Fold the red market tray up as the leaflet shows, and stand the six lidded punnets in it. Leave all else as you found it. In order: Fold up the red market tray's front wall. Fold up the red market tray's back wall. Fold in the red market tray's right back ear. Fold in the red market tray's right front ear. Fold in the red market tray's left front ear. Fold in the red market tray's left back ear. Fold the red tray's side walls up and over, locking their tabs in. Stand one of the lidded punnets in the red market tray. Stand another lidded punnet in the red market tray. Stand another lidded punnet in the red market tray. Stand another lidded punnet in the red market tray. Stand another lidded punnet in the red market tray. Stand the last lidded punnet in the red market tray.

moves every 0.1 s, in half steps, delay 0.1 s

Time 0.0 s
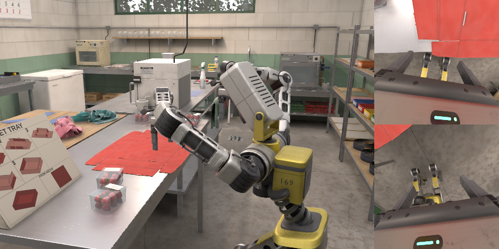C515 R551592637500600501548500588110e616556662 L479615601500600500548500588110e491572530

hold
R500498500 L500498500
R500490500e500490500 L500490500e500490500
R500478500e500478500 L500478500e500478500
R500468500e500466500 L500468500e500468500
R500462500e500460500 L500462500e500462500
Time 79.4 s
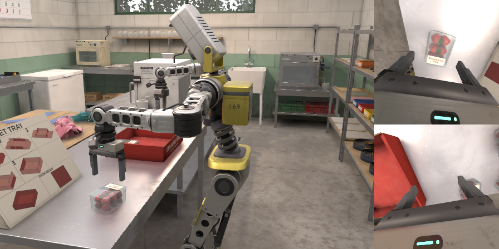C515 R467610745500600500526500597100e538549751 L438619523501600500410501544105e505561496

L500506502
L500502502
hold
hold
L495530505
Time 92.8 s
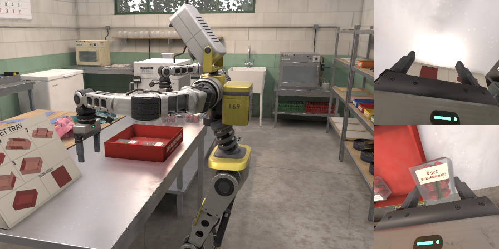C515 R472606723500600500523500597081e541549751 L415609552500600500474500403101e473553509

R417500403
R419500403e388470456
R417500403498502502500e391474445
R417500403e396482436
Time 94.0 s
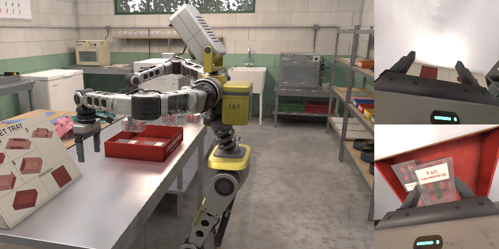C515 R437611681500600500524500597081e491542726 L415609552500600500474500403101e473553509

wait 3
R498496500
hold
R500498500
hold
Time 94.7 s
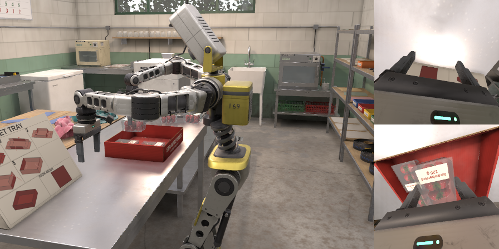C515 R436611681500600500524500597081e491542726 L415609552500600500474500403101e474553509

hold
R499524504500502500500
R497550507
R499564504
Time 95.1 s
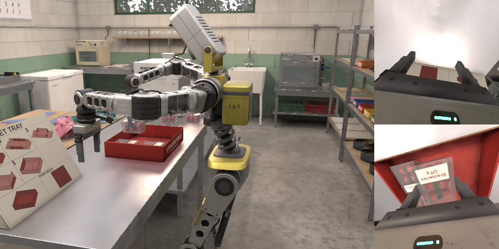C515 R436614681500600500525500597081e491543726 L415609552500600500474500403101e473553509

R500564500
R500562500e489522492
R500558500e491522493
R500546500
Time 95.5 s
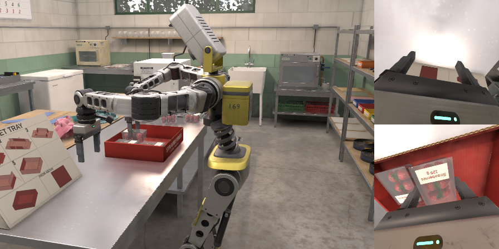C515 R436628682500600500525500597081e489550726 L415609552500600500474500403101e474553509

R502530500
R500514500
R500504500500500500505
hold
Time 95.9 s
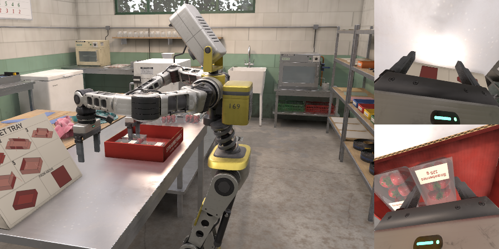C515 R436634682500600500525500597083e488553725 L415609552500600500474500403101e473553509

hold
hold
R500458500
R500416500
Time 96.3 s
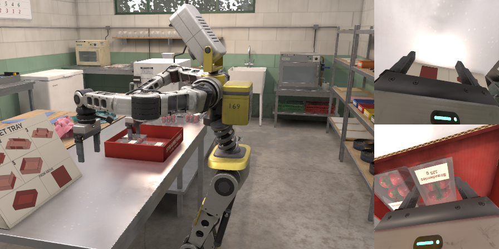C515 R436633682500600500525500597086e488554725 L415609552500600500474500403101e473553509

R501398504e515444506
R508406511502500500503e520450509
R527430545502502500500e543464534
R546458578500504500504
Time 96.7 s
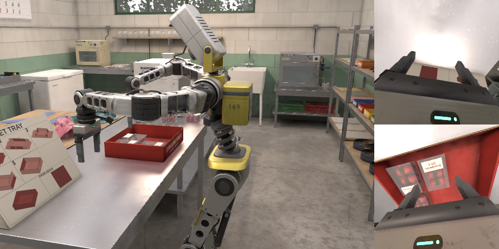C515 R439612686500600500526500597089e494542729 L415609551500600500474500403101e474553509

R559482600500506498500
R564494606500506498503
R564500608500506500500
R564500608500506500503e600510548
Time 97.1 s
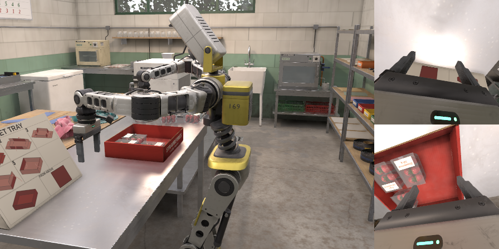C515 R450609705500600500529500596096e508543740 L415609552500600500474500403101e473553509

R566500608500506500500
R564500606500504500503
R564502608502506498500
R564500608502506498500
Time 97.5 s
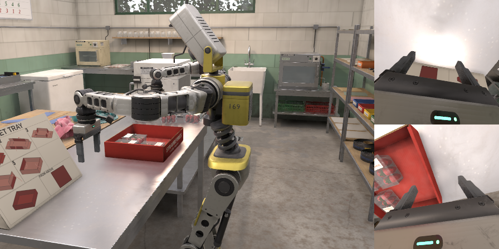C515 R464609728499600499533501594102e530547750 L415609552500600500474500403101e474553509

R564500608502506500500
R564500608502506500500
R564500608500506500500
R564500608500506500503
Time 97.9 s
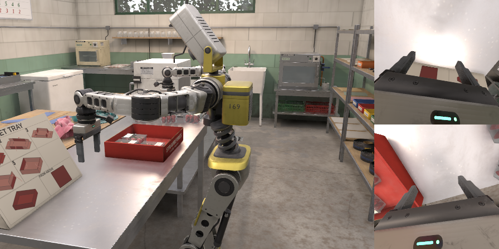C515 R480609755500600500538501593102e552555752 L415609552500600500474500403101e474553509

R564500608502506500500
R564500608502506498500
R562500608502506498500
R564500608502506500500
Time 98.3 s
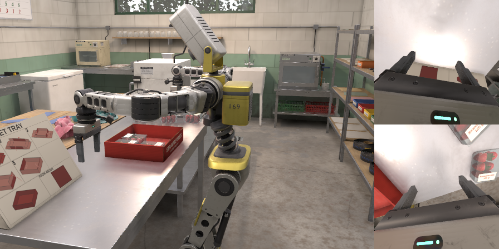C515 R492609775500600500541500591105e559558751 L415609552500600500474500403101e474553509

R564500608
R564502606500506500500
R557508603502506500500
R552518593502504500500
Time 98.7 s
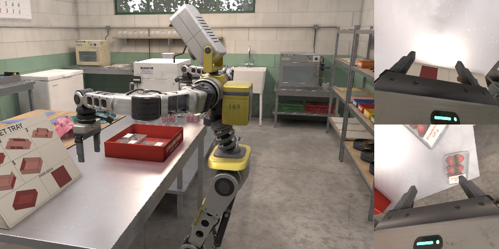C515 R506610798500600499545501589105e560558750 L415609552500600500474500403101e474553509

R533540562502502500500
R515558530502502500500
R501546510
R498524502
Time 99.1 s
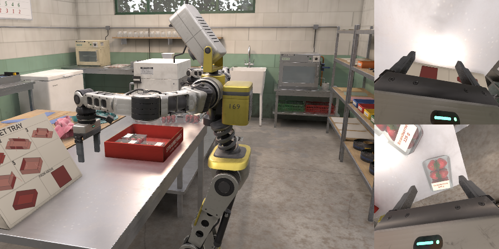C515 R513619809500600499547501588105e555558751 L415609552500600500474500403101e474553509

hold
hold
hold
R505530503
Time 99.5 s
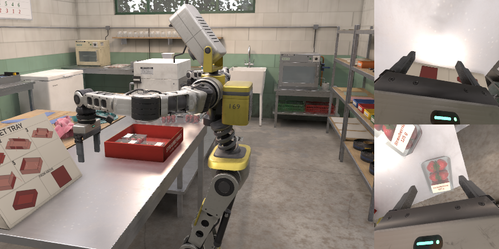C515 R513620809500600500547500588105e555558751 L415609552500600500474500403101e474553509

R509558505500502500495
R508566503
R502556502
R500534500
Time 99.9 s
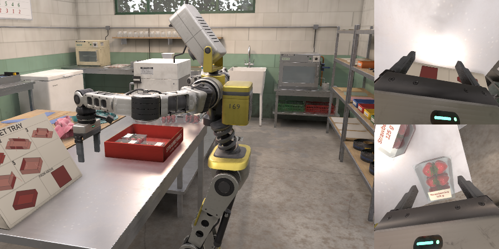C515 R514632810500600500548500588100e553559752 L415609552500600500474500403101e473553509

hold
hold
R502498500500500500483
R500500500
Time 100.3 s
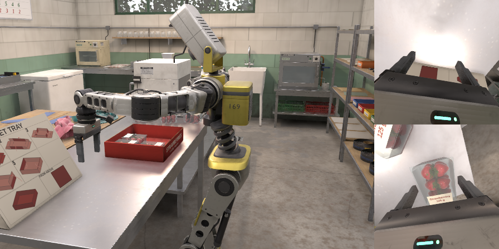C515 R514634810500600500547500588095e552560752 L415609552500600500474500403101e473553509

hold
R500502500
R500502500500500500496
hold
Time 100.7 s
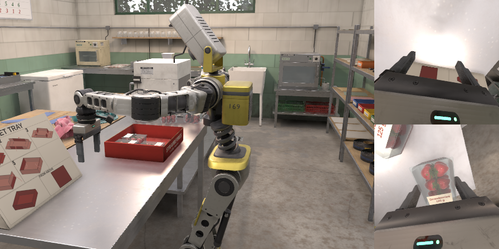C515 R514635810500600500547500588080e552560752 L415609552500600500474500403101e473553509

R500502500
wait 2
R500460500
R500416500
R500394500
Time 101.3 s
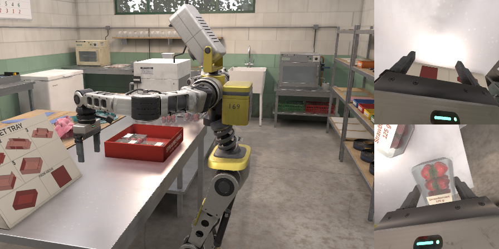C515 R514629810500600500547500588081e553560752 L415609552500600500474500403101e474553509

R499398494
R487414468500498500500
R478434434500496500500
R468462406500494500500
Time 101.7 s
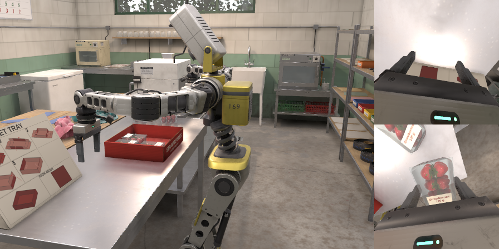C515 R512609805500600500547500588081e558558751 L415609552500600500474500403101e473553509

R461486386500494498500
R456500377498494498500
R457502373498494500500e519512493
R457502373498494500500e509508495
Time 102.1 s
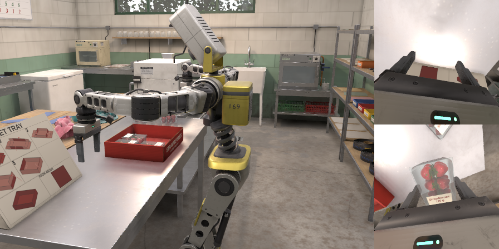C515 R503605778500600501542499591081e568560748 L415609552500600500474500403101e473554509

R457502373498494500500e496502499
R455502373496494501500e484494504
R455504373496492501500e473492508
R457504373
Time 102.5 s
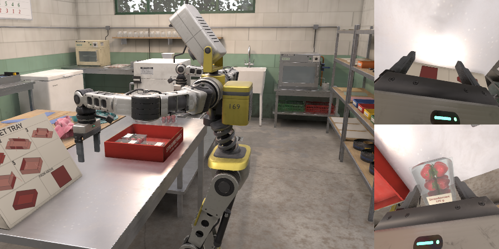C515 R494606752500600501538499592081e565560749 L415609552500600500474500403101e473553509

R457502373498494500500
R457500371498492498500
R457502371496492499500
R457504371496494501500e406466504
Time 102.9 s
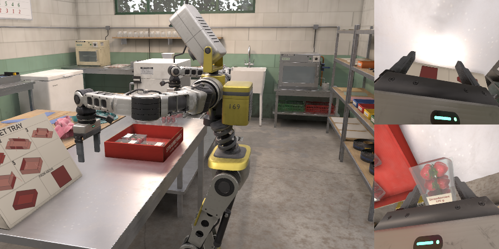C515 R486605728500600502534498594081e556557751 L415609552500600500474500403101e473553509

R457502373498494500500
R457500373498494498500
R459504371498494498500
R459504371498494498500
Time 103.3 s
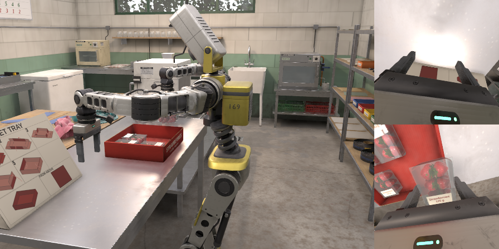C515 R477606702500600501530499595081e533550751 L415609552500600500474500403101e473554509

R459504375496494499500e375472448
R464518390496494501500
R473532413498496500500
R484530448
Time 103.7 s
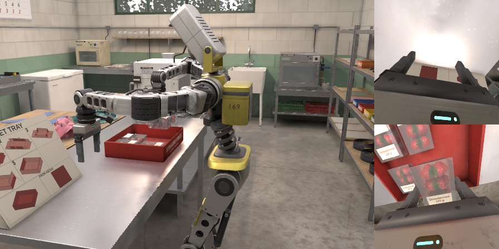C515 R469608678500600501526499597081e508544740 L415609551500600500474500403101e473553509

R493518479
R499508496
R502504500
hold
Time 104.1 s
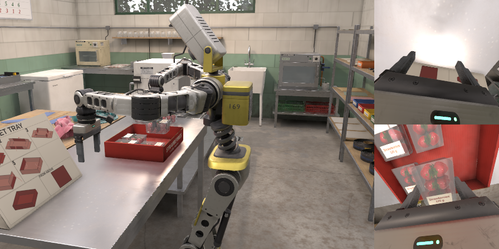C515 R468611674500600500526500597081e501546736 L415609552500600500474500403101e473553509

hold
R506524497500498500500
R509548495500496500500
R507562495
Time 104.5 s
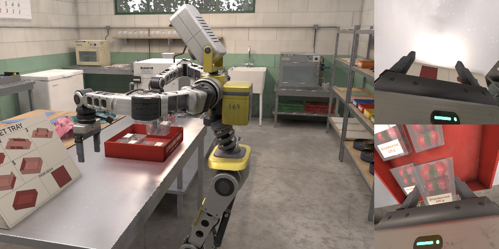C515 R469617673500600500524500597081e500549736 L415609552500600500474500403101e474553509

R502562498
R500562500
R500558500e491524495
R500544500
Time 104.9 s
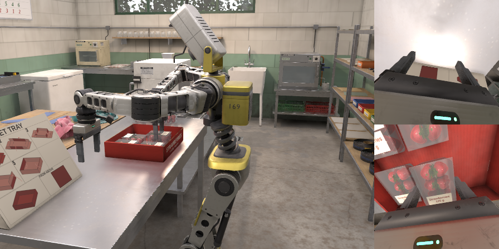C515 R469629673500600500524500597081e499554736 L415609552500600500474500403101e474553509

R500528500
R502514500
R500504500500500500505
hold
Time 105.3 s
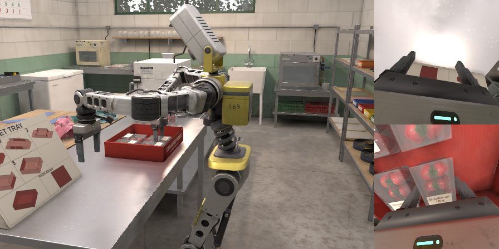C515 R469634673500600500524500597086e497557735 L415609552500600500474500403101e474553509

hold
hold
R500466500
R500434500
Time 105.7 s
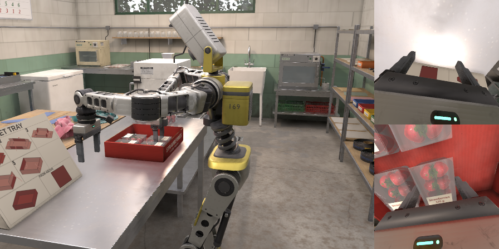C515 R469632673500600500524500597086e498556735 L415609552500600500474500403101e474553509

R500422500
R500424500
R500424500e510460503
R500430500e513458504
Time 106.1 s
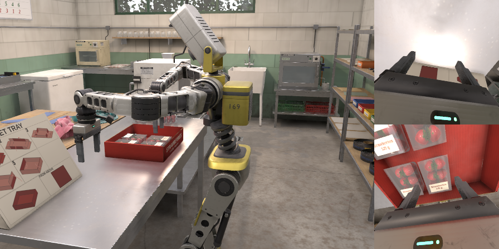C515 R469617673500600500524500597086e500550736 L415609552500600500474500403101e474553509

R500456500
R500486500500500498500
R500500500
hold
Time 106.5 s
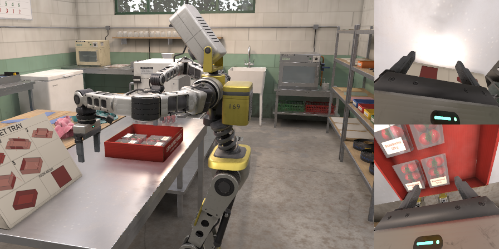C515 R469609673500600500524500597086e501544736 L415609552500600500474500403101e473553509

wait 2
B500500501
B499500506
B499500513
B498500520
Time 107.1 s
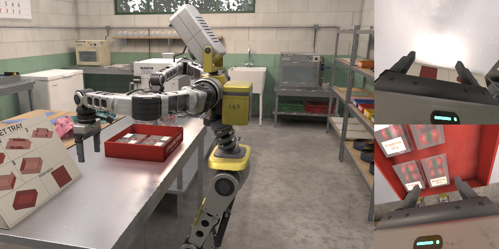C515 R469609672500600500523500597086e499545735 L416609550500600500475500403101e476553508

B497500526
L500500498 B496500532
B496500538
R500500498 B496500544
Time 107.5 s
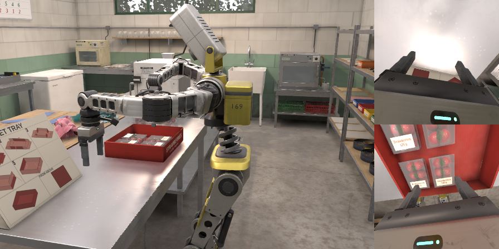C515 R466609667500600500516500599086e493545732 L422609541500600500482500402101e484553504

B495500550
L502500500 B494499556
B494499561
B494500565
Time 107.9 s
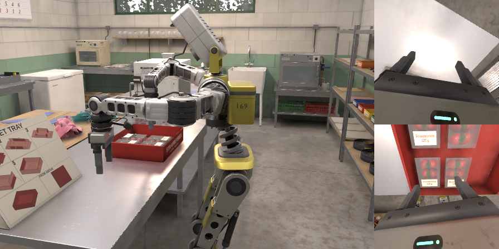C515 R462609654500600500501500600086e479545723 L438609524500600500497500400101e504553496

B493500569
R500500498 L500500498 B492500573
B492499576
B492499579
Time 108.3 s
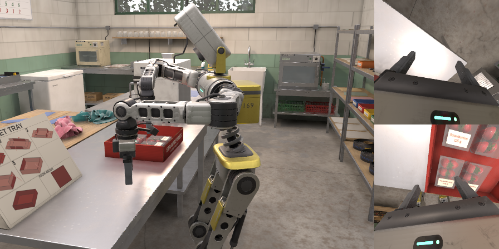C515 R460609636500600500481500598086e462545707 L463609503500600500517500402101e534553490

B492499582
B492499583
L502500500 B492499584
B491500585
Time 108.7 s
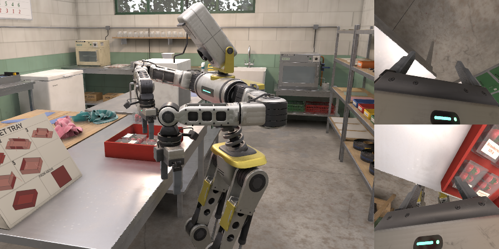C515 R462609615500600500457500590086e447545685 L497609487500600500541500409101e569553491

B491500586
B491499585
B492499584
B492499583
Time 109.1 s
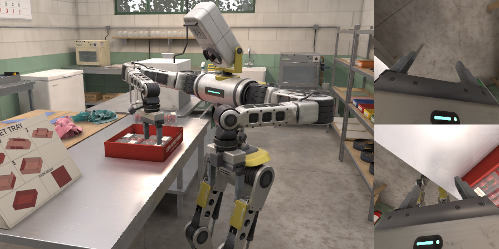C515 R470609594500600501436500577086e438545658 L537609479500600500563500422101e605553502

B492500581
B492500578
B492499575
B493499572
